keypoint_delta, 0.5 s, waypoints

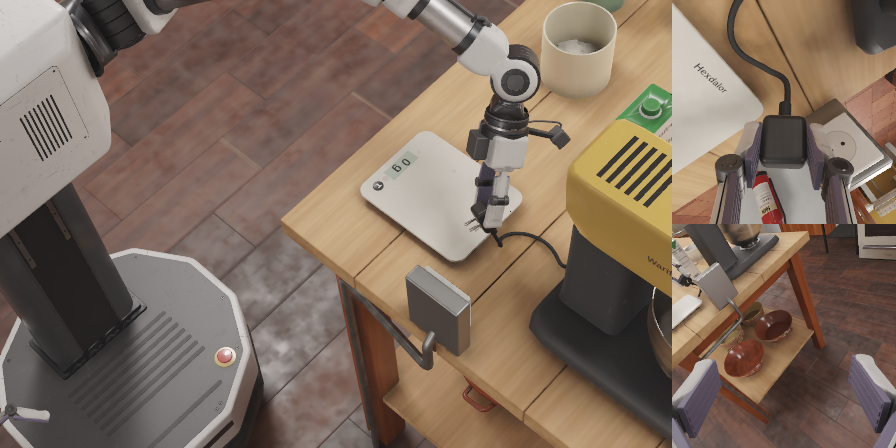R -503 1290 524, 93 36 6, -5 30 -95, 96. L 79 1402 936, -21 85 -48, 29 -41 -86, 35. Camera 2390, -9 83 55, 99 11 0

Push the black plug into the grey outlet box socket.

R500500500500500500500500500 L503513419458517548463474483
